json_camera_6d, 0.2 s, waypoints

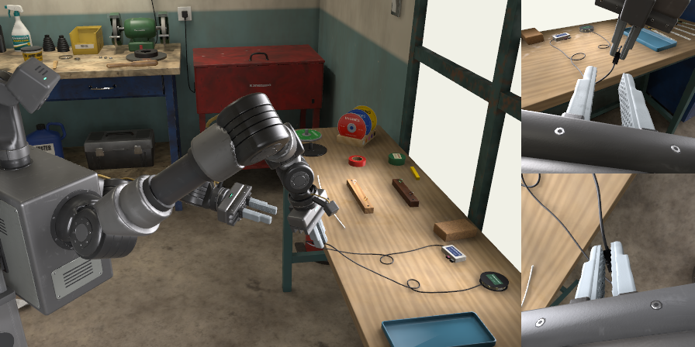R 145 162 1281, 33 79 52, -53 61 -59, 9. L 22 103 1334, 92 27 -29, -39 59 -70, 26. Camera 793, -1 -90 -43
{"right": {"position": [0.145, 0.162, 1.281], "rotation": [0.778, 0.079, -0.623, -0.533, 0.609, -0.588], "gripper": 0.009}, "left": {"position": [0.022, 0.103, 1.334], "rotation": [0.019, -0.760, -0.650, -0.395, 0.592, -0.703], "gripper": 0.026}}

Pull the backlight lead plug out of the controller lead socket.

{"right": {"position": [0.117, 0.144, 1.298], "rotation": [0.843, 0.033, -0.537, -0.445, 0.604, -0.661], "gripper": 0.000}, "left": {"position": [0.033, 0.111, 1.331], "rotation": [0.020, -0.760, -0.650, -0.394, 0.592, -0.703], "gripper": 0.026}}
